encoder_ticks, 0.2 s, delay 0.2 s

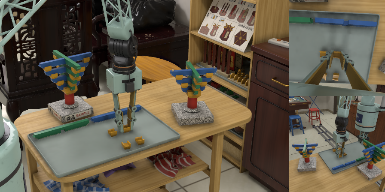R joints -32 62 104 0 14 -52, 666 404 37, 0 0 -100, 100 -9 0, 27. Torso joints 228. Base. Camera -79 -1015 923, 46 78 -43, 86 -51 -1
1679,2754,3229,2046,2209,1451,27,228,0,0,2048

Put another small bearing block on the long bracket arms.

1679,2710,3244,2046,2236,1457,0,228,0,0,2048
